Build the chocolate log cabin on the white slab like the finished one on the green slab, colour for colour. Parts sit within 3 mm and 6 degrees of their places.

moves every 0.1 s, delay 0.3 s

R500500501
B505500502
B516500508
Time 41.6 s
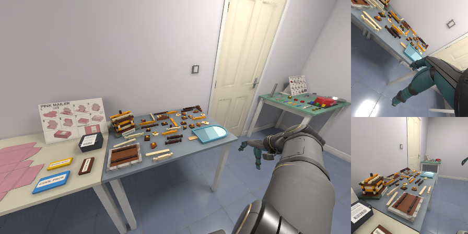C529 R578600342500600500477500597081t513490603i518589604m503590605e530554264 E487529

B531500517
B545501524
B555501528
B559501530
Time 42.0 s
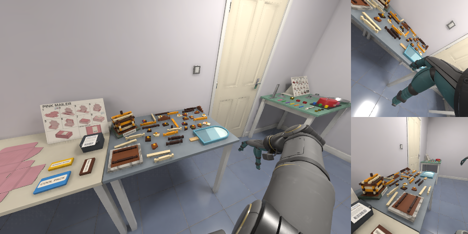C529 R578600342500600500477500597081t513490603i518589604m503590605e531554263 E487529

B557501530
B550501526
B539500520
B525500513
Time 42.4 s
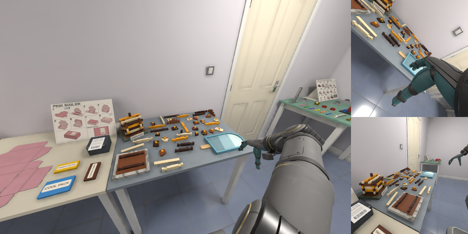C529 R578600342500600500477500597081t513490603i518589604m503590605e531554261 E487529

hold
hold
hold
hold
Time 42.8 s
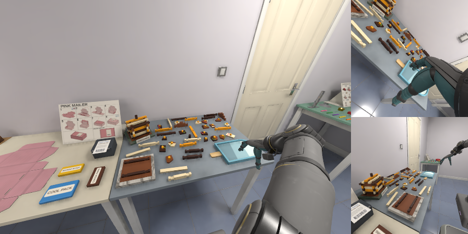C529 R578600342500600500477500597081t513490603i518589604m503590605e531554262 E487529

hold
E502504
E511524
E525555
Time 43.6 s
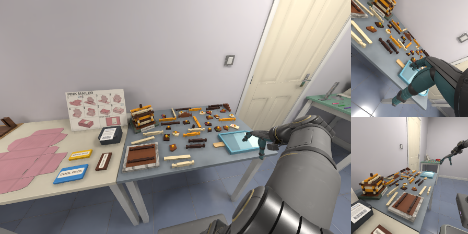C536 R585598338500600500483500599081t513490603i518589604m503590605e532551263 E490536

hold
hold
hold
hold
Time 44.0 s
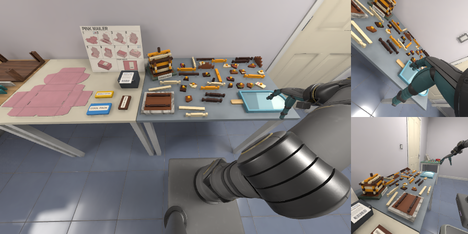C556 R600592327500600500499500600081t513490603i518589604m503590605e537545261 E499557

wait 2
R497503507t500502501i500498501m500498500
R494506515500501500500t500507501i500493501m500492500
R489510526t500511501i500489501m500488500
R485513533500502500500t500513500i500488500m500488500
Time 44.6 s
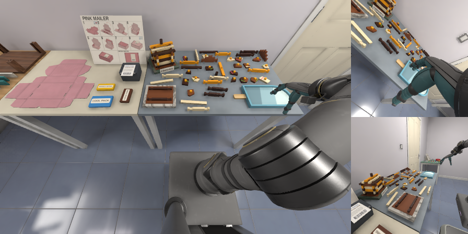C558 R601591327500600500500500600081t513490603i518589604m503590605e537545261 E500558

R480517542500502500500t500512500i500489500m500488500
R478520549500503500500t500512500i500489500m500488500
R476521554t500513500i500488500m500488500
R475521555500503500500t500513500i500489500m500488500
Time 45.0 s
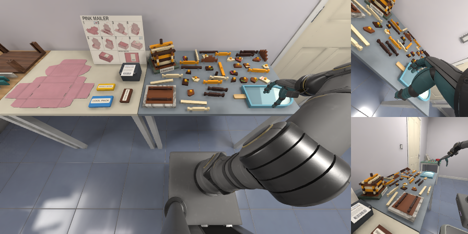C558 R597595336500600500501500600061t513503605i518576605m503577605e538545262 E500558

R475522555t500508500i500492500
R474522555501503500500t501509498i500493499m500496499
R474522555501503500500t500499500i500497500m500498500
R474522555501503500500t500501500i500498500m500499500
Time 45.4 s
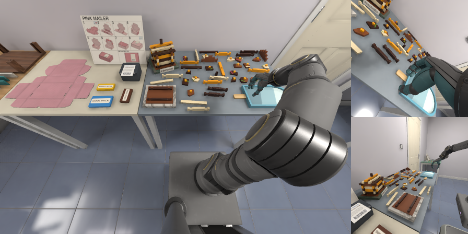C558 R589603354500600499505501600032t513517605i518562606m503562605e541545267 E500558

R475523555501503500500t501515496i500489497m500494498
R476525555501503500500t500501500i500499500m500498500
R477527552t500505499i500496499m500498500
R479529547500502500500t499494502i500505501m500501501
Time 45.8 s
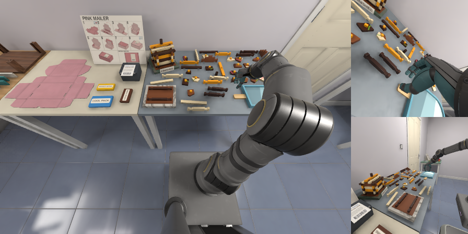C558 R579611374500600499508501600025t513521604i518557605m503559605e546546277 E500558

R484532535500502500500
R490532523
R496528511
R499521504
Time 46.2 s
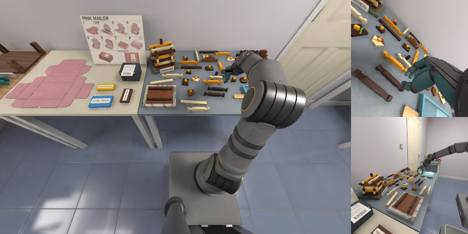C558 R571620391499600499511501599018t513525604i518554605m503556605e549551291 E500558

R500512501
hold
hold
hold
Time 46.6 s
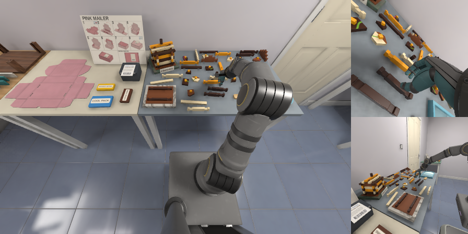C558 R569630395500600499512501599021t513523605i518556605m503556605e550555298 E500558

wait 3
R500507499
R499514498
R499521498
R499522499t500503500i500499500m500498500
R500518500t500506500i500496500m500496500
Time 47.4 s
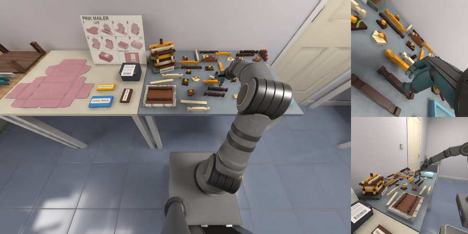C558 R569631395500600500512501599021t513523605i518556605m503556605e550555299 E500558

R500511500m500495500
Rt500505500i500496500m500495500
Rt500505500i500496500m500495500
R501501500t500499500i500496500m500501500
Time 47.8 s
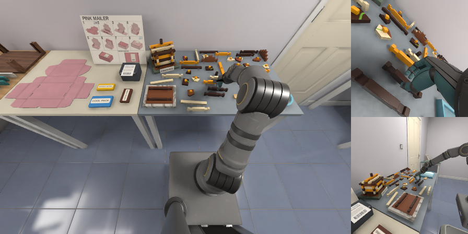C558 R569638395500600499512501599017t513525605i518555605m503555605e551557301 E500558

Rt500503499i500499500m500499499
Rt501508498i500498499m500498499
Rt501510497i500497499m500497499
R500500500
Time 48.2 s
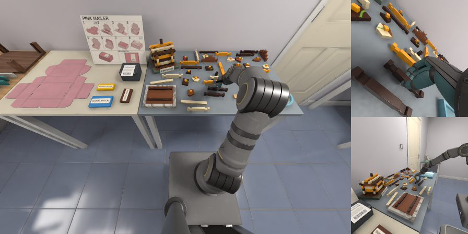C558 R569639395500600500512500599011t513527605i518551605m503551606e552557301 E500558

R500499500i499495499m500496499
R500492500i499495498
R499484500
R495472499500497499500
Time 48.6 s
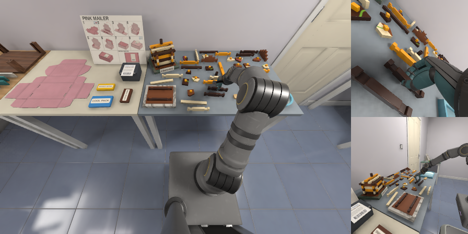C558 R569640395500600500512501599010t513529604i518552605m503552605e552557301 E500558

R487465498500494499500
R473468496500487500500
R459477495500482500500
R451487494500478500500
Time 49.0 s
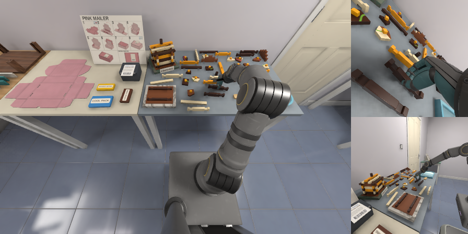C558 R568635395500600500511500599010t513529604i517552605m503551605e551556299 E500558

R449493493500477500500
R449496493500476501500
R449496493500476501500
R449496493500477501500
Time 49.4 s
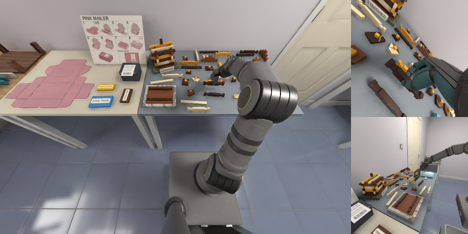C558 R556626393501600500492500600010t513529604i517552605m503551605e549552295 E500558

R449496493500477500500
R448496493500477500500
R448496493500477501500
R449496493499477501500
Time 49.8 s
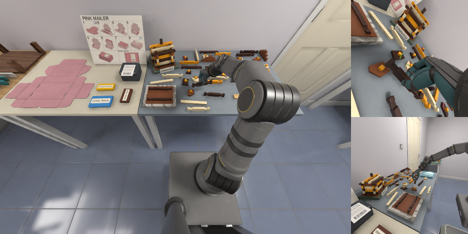C558 R537624390500600500463500593010t513529604i517552605m503551605e548552293 E500558

R449495493500477501500t499508498
R449496493500476500500
R449496493500476500500
R449496493500477500500
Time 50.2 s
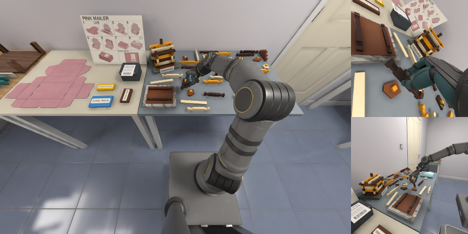C558 R519623388500600500438500579010t513529604i517552605m503551605e547552295 E500558

R449496493500477501500
R449495493500477501500
R449496493500477500500
R449496493500477500500
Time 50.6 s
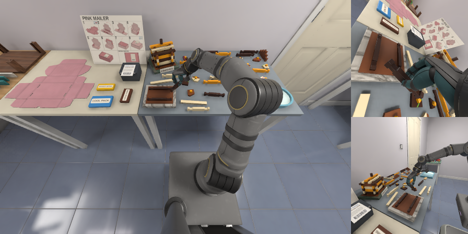C558 R500622385501600500418501557010t512529605i517552605m503551606e545555300 E500558

R450496493500477500500
R450497493500477501500
R453499493500478501500
R462509494500483501500
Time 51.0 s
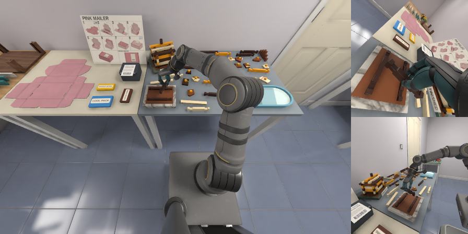C558 R482620383501600500405501532010t512529605i517552605m503551606e540560307 E500558

R474517496500488500500
R487520498500494500500
R496517499
R500511500
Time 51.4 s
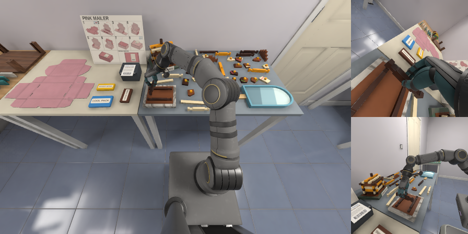C558 R465621380500600500400500505010t512529605i517552605m503551606e533568315 E500558

R501506500
hold
R501500500
hold
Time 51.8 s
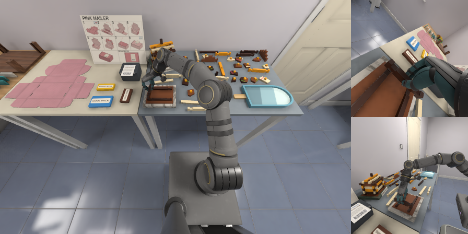C558 R461627379500600500400500500010t512529605i517552605m503551606e531572318 E500558

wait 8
R502501499502498499500
R503503498503497497500
R502509498m500495498
R501513499502499499500
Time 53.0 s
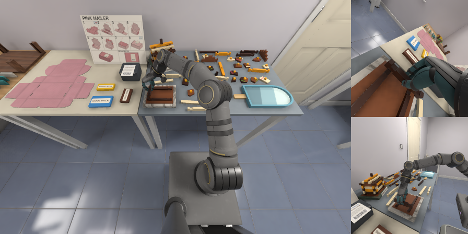C558 R461628380500600500400500500010t512529605i517552605m503551606e531572318 E500558

R501514500
R501510500
R501506500
hold
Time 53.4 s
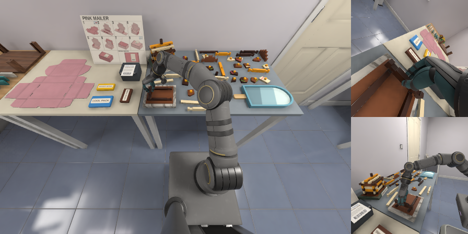C558 R462631379503600503400503497010t512529605i517552605m503551605e531572318 E500558

R501500500
hold
hold
hold
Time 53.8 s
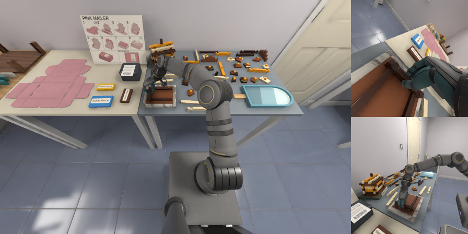C558 R462634379502600503400502497010t512529605i517551605m503551605e531572318 E500558

hold
Rt500504499i500498500m500498499
Rt499500500i500499500m500499500
Rt500499500i500501500m500501500
Rt500498500i500502500m500502500
Rt500498500i500503500m500502500
Rt500497500i500503500m500503500
Rt500495500i500504500m500504500
Rt501496500i500502500
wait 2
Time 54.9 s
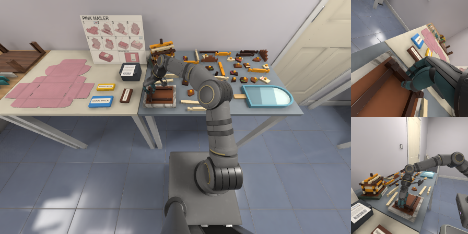C558 R462634379502600503400502497016t512526605i517555605m503554606e531572318 E500558

hold
Rm501500499
R501495500
R501488500m501500500
R507481500500503500500
R516477500500508500500
